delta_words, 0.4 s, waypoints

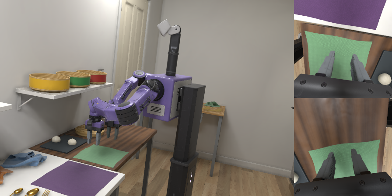R -157 577 1661, 0 100 0, 96 0 -29, 41. L -238 548 1458, 1 100 1, -95 0 32, 41. Base. Camera 1457, 2 18 98, 99 -11 0

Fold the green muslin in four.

R left 3 down 43 near 6 tipaway 0 L right 12 down 73 near 20 ccw 2 B500500500
